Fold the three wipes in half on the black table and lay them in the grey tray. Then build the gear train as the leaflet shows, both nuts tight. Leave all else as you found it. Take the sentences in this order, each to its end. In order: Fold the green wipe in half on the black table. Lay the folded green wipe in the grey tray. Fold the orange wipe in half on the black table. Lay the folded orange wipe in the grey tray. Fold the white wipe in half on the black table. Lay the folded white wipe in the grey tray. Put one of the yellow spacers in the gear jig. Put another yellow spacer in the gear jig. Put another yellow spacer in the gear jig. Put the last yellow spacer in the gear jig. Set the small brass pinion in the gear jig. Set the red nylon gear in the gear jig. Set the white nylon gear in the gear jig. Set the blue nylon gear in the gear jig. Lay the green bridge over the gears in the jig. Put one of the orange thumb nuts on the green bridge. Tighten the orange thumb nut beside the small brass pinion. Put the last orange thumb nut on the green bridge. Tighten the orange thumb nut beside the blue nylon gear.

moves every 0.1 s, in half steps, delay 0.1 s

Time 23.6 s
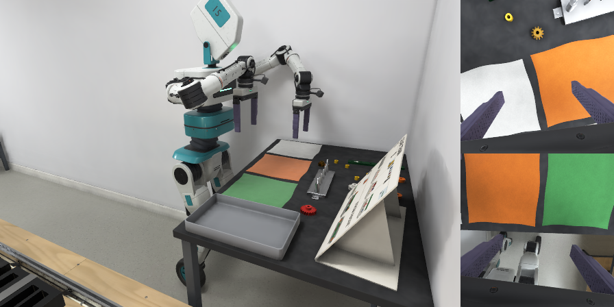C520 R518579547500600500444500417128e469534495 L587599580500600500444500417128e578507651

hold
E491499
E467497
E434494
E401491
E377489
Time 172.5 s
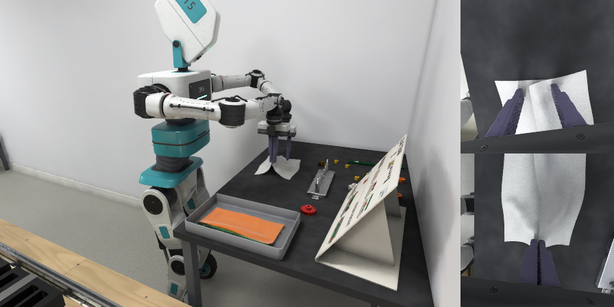C520 R547616536500600500588500452002e502546476 L565631582500600500592500461053e538537647

hold
hold
L500500500500500500491
hold
L502500500500500500491
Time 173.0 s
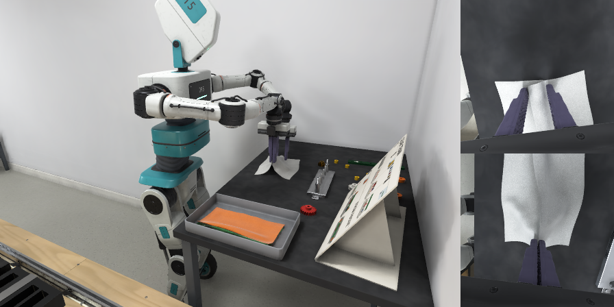C520 R547616536500600500588500452002e502546476 L565631582500600500592500460036e538537647

hold
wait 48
L500500498500500500490
hold
hold
hold
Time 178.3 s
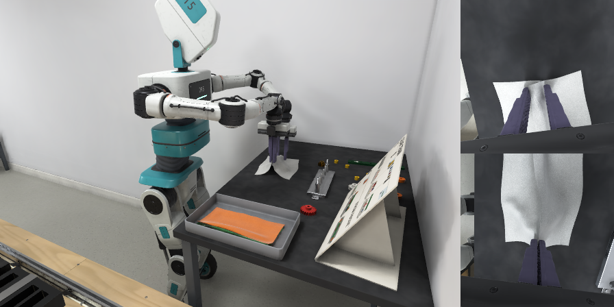C520 R547616536500600500588500452002e502546476 L565631582500600500592500460027e538537647

hold
hold
L500500500500500500492
hold
hold
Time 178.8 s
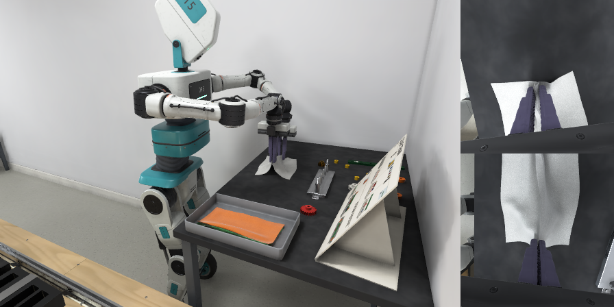C520 R547616536500600500588500452002e502546476 L565631582500600500592500460009e538537647

L502500500
hold
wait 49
L502502500
hold
L502500500
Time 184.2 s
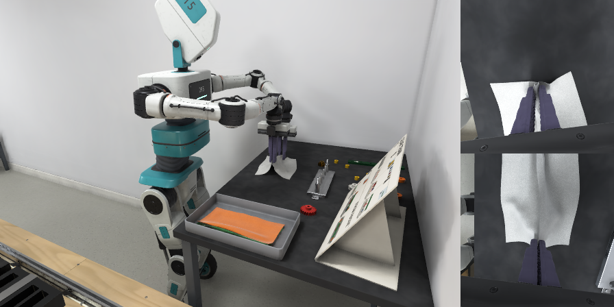C520 R547616536500600500588500452002e502546476 L565631582500600500592500460009e538537646

hold
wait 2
R500506500 L500504500500500500497
R500512500 L500506500500500500504
R500512500 L500506500
R500510500 L500504500500500500510
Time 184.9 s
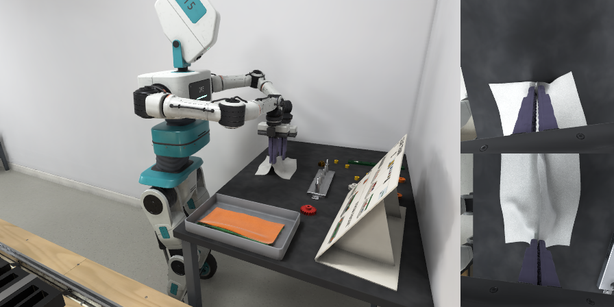C520 R547617536500600500588500452002e502547476 L566632582500600500592500460005e539537646

R502508500 L500504500
L500504500500500500506
R500502500
R500504500 L500504500500500500507
hold
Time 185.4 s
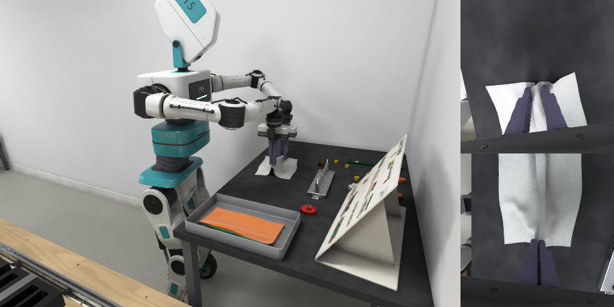C520 R547619536500600500588500453002e502548476 L566632582500600500592500460020e539537646

R502504500 L500504500500500500506
hold
R500502500 L500504500500500500506
R500502500
R500504500 L498504500498500500506
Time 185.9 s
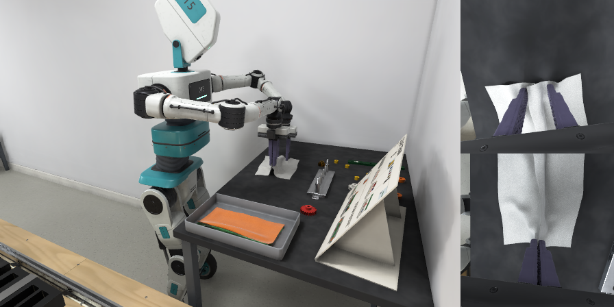C520 R547620536500600500588500453002e502549476 L566632582500600501592500460038e539537646

hold
R500502500 L498504500500500500507
R500502500
L498504500500498502507
R500502500
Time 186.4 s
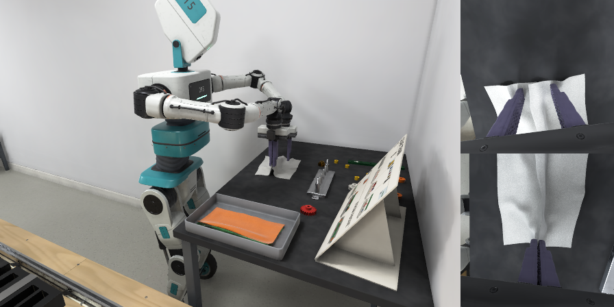C520 R547620536500600500588500452002e502549476 L566632582501600500592499460050e539537646

R500502500 L498504502500500500506
R500502500
R500502500 L498504502500500500507
hold
R500502500 L496504503500500502507
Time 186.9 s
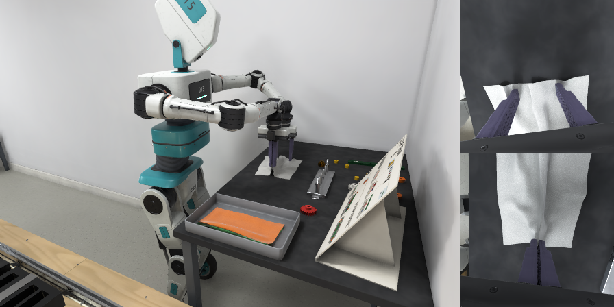C520 R547621536500600500588500452002e502549476 L566632581501600500592499460069e539537646

hold
L496504501500500500507
R500502500
L498504500500500500508
hold
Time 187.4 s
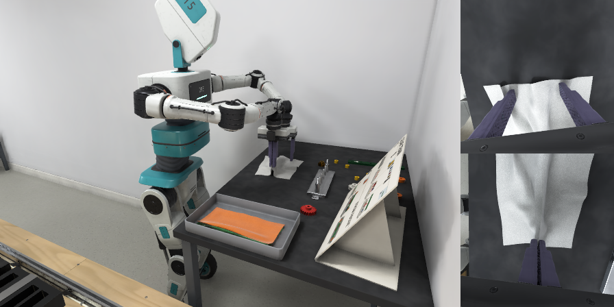C520 R547621536500600500588500452002e502549476 L566632582501600500592499460090e539537646

L496504503500500502507
hold
L498504500500500500508
hold
L498504500500498500508
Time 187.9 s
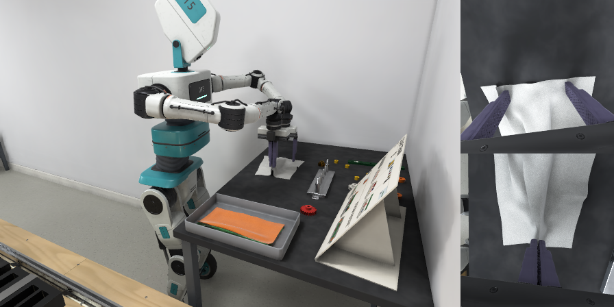C520 R547621536500600500588500452002e502549476 L566632582500600500592500460105e539537646

hold
hold
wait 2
L496492501
L496482503500500500490
L496482503500502500490
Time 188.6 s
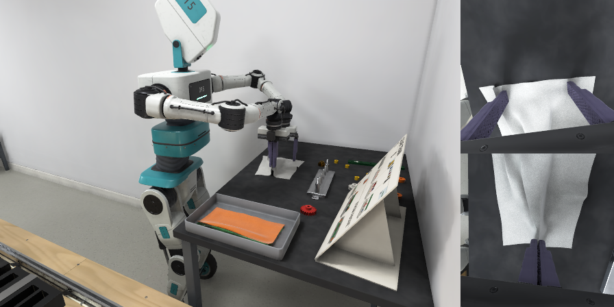C520 R547621536500600500588500452002e502549476 L566631582500600500592500460113e539537646

L493490504500502500460
L487496505500502500460
L485496505500504500460
L487498505500504500460
L489500504500502500465
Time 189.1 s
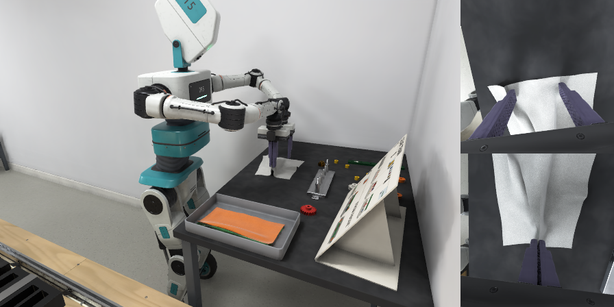C520 R547621536500600500588500452002e502549476 L563628583500600500591500458073e537536649

hold
hold
L500502500
L500504500
L500510500
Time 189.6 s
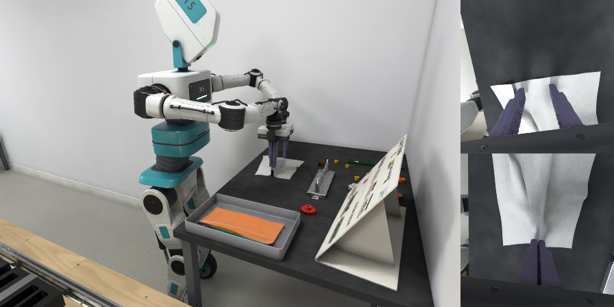C520 R547621536500600500588500452002e502549476 L562629583500600500591500458046e537536650

L500514500
L500516500
L500516500
L500510500
hold
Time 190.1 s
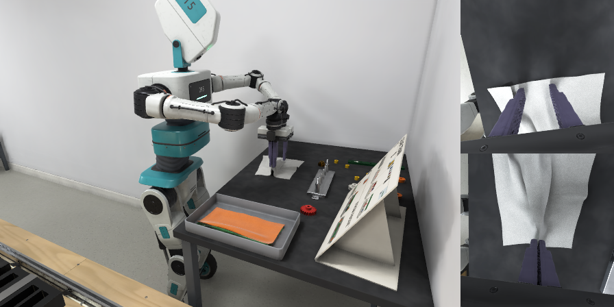C520 R547621536500600500588500452002e502549476 L562632583500600501591500458046e537538649

hold
L500504500498500500490
L500504500498500500490e500494500
L500504500500500500490
hold
hold
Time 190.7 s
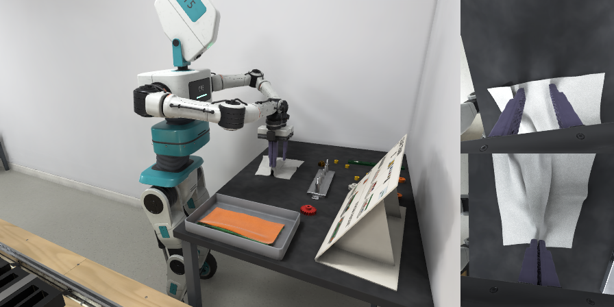C520 R547621536500600500588500452002e502549476 L562632583500600500590500457046e537537649

hold
R502500500 L500504500500500500492
hold
hold
hold
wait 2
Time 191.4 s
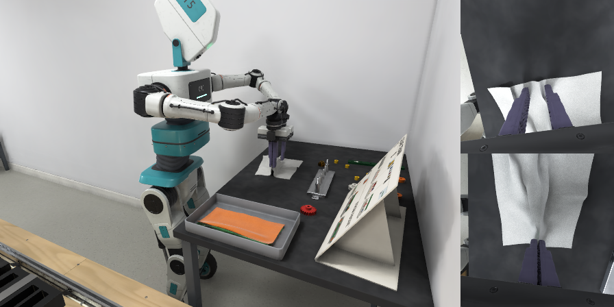C520 R547621536500600500588500452002e502549476 L562632583500600501590500457030e537537648

L500504500498500500490
L500504500498500500490
L500504502500500500503
L500504502500500500493
hold
L502504502500500500493
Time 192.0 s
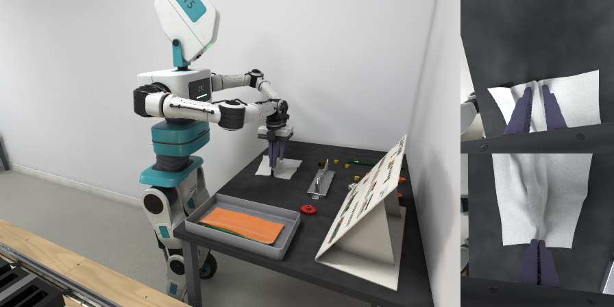C520 R547621536500600500588500452002e502549476 L562632583500600500590500457020e537537649

L500504502500500502490
L500504502500500500490
L500504500500500500500
hold
hold
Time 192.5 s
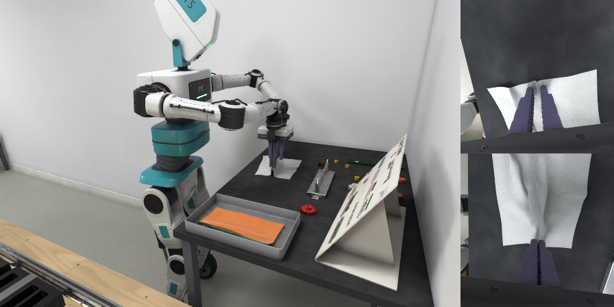C520 R547621536500600500588500452002e502549476 L562632583500600500590500457013e537537649

L498504502500500500494
L498504502500500500493
L500504500500500500494
hold
L498504502500500502505
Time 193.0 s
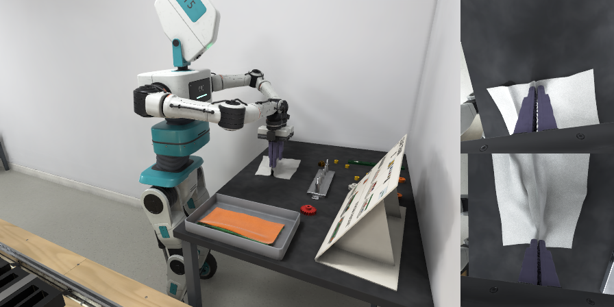C520 R547621536500600500588500452002e502549476 L562632583501600500590499457004e537537649

hold
hold
L496504503500498500495
hold
L496504503500500502500
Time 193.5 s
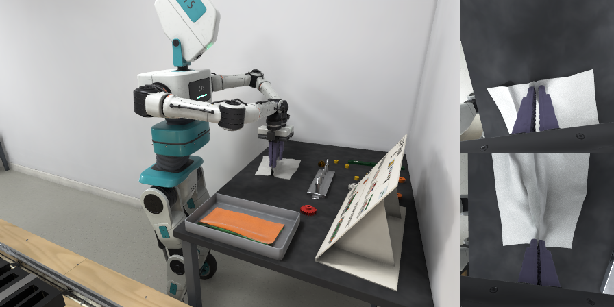C520 R547621536500600500588500452002e502549476 L562632583501600500590499457007e537537649

hold
L498504500
hold
hold
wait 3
R496494501 L503478504500502500500
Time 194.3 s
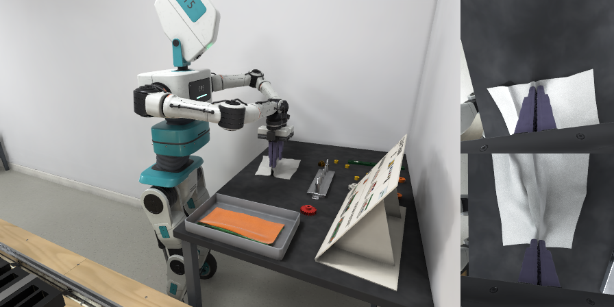C520 R547621536500600500588500452002e502549476 L562632583500600500590500457003e537537649

R492488502 L507450505500504500500
R486478503 L509436504500504500500
R481472506 L503436505500504500500
R472458514 L494432511500504500500
R462446522 L485428515500504502500
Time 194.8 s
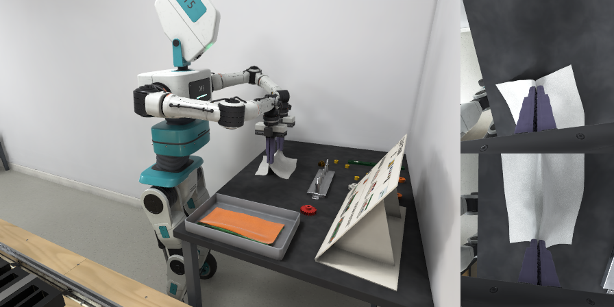C520 R544617537500600500588499453002e501547475 L563620584501600500589499455003e535533652

R450440526 L473430520
R444442527 L466438523
R445450529 L458450525
R449462529 L454462525
R458474523 L460472522
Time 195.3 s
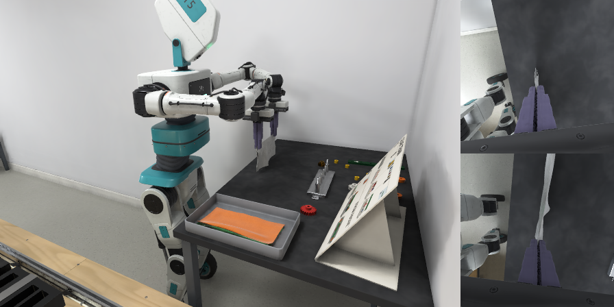C520 R530601545501600500588499452002e502541475 L554601590500600500588500453003e529528660

R469486516 L469484516
R487512507 L485512509
R502536498 L502538500
R516544491 L515546493
R524538487 L524538487
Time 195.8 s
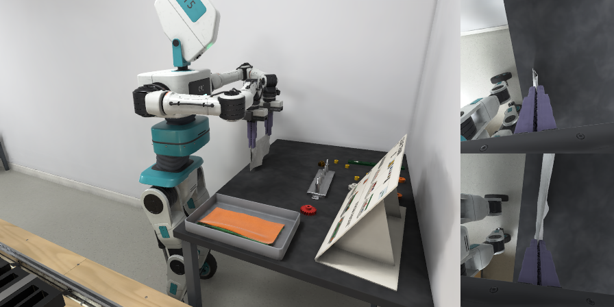C520 R525603547500600500588500453002e502541476 L550603593499600500588501453003e526529664

R531530482 L531530484500502498500
R537526478 L539526480
R544522477 L544520477
R548516474 L548516474e525496462
R548514474e500500498 L550514474e523494463
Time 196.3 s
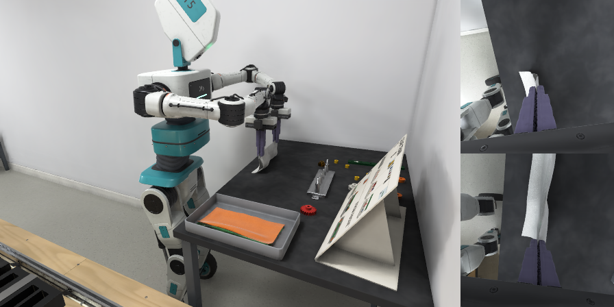C520 R535611542500600500588500453002e502545475 L560611587499600500588501452003e531531657

R548514474500500500500e500498500 L550514474
R546518475e500500502 L544518477500500500500
R538526478500500502500 L539526480502500502500
R535530481503500504500 L535530481503500504500
R533534481503500505500 L533532483503500505500
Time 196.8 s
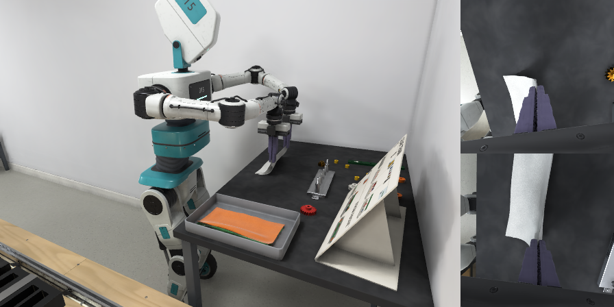C520 R547616535498600500588502453002e502547476 L571616581498600501588502452003e538532646

R531536484503500505500 L531534484503500505500
R531534484503500505500 L531536484503500504500
R531534482503500505500 L533536483503500504500
R533534483503500504500 L535534483503500504500
R531532484500500502500 L532530486503500504500
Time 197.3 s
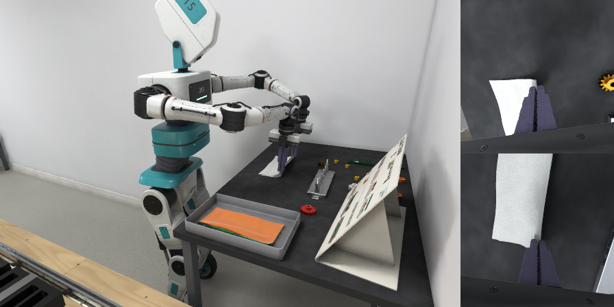C520 R556626530492600504588509453002e502552480 L580626576492600504588509453003e543537634

R526524487500500502500 L526524489
R520512490 L520512490
R513506493500500500515 L515504493500500498514
R511502494500500498509 L511500496500500498509
R509500494497500496519 L509500496499500496520
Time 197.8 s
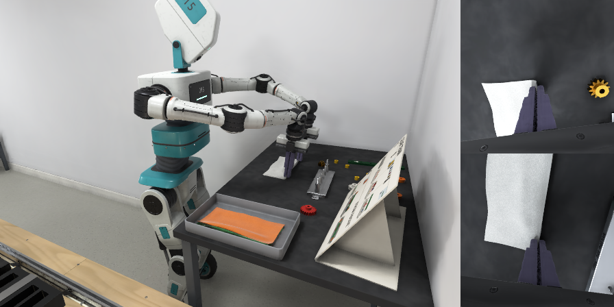C520 R561630527490599505588511453003e503554487 L586630573491599505588510453003e546541625

R507500496497500495500 L507500496
R504500499499500494500 L504500497497500496500
R502500500 L502500498497500496500
hold
L500500500
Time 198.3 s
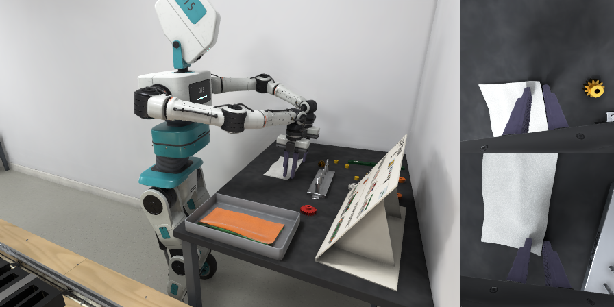C520 R563630527494600503588507453022e503554486 L587630573494600503588507453023e546541626

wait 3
R504494497498500500510 L504494497500500500510
R505490497 L505490497
R505490497 L505490497
R504494499 L504494497
R504496499
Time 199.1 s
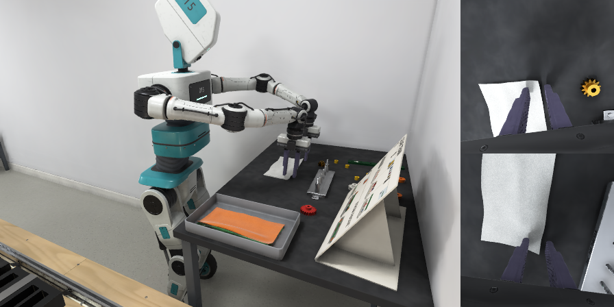C520 R563628526494600502588507453032e503553487 L588628572494600503588507453033e546540625

L502498500
hold
hold
hold
R500508500 L500508500
R500516500 L500516500
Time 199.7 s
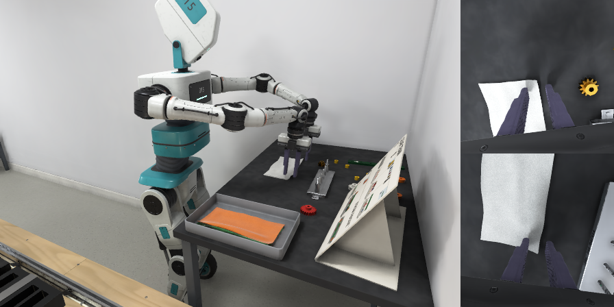C520 R564628526494600502588507453032e504553487 L589628572494600503588507453033e546540625

R500518500 L498518502
R500514500 L500514500
R498508500 L500510500
R498506500
L500502500
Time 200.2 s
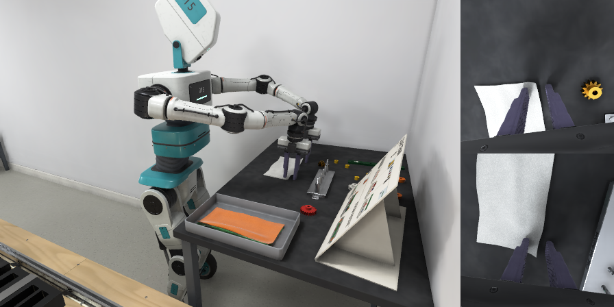C520 R564631526494600502588507453032e503555488 L589631572494600503588507453033e546542624

hold
R500500500500500500496 L500502500500500500495
L498500500
hold
R500500500500500500506 L500500500500500500505
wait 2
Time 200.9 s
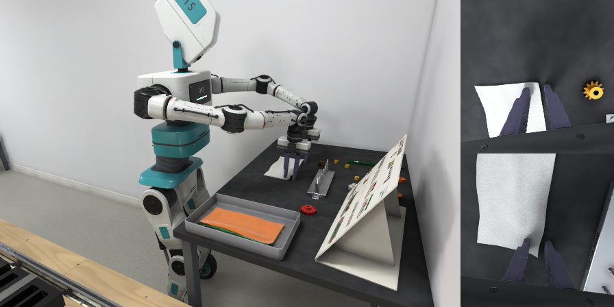C520 R564632526494600502588507453028e503555488 L588632572494600503588507453028e546542624

R500500500500500500493 L500500500500500500494
L498500500
R498500500500500500486 L498500500500500500492
R496500501 L496500503
R495500503500500500483 L496500503500500500493
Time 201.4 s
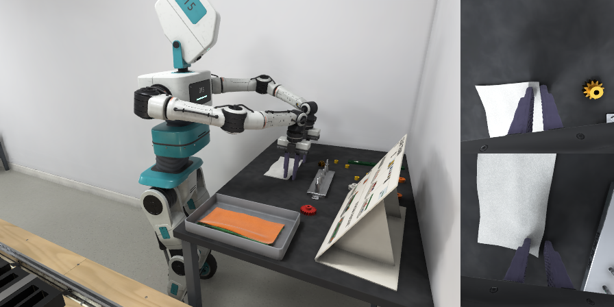C520 R563631526494600502588507453016e503555487 L588632572494600503588507453014e546542625

R495502503 L496502503500500500493
R496502503500500500495 L495508503
R496502503 L493508505
R495500503 L493508505
R495500503 L493508505
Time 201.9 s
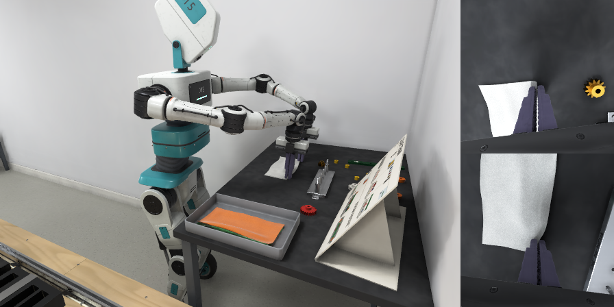C520 R562631527494600502588506453003e503555486 L587631573494600503588507453004e545541626

R495500503 L495504503500500500495
R495500503 L495502503
L495502503
hold
hold
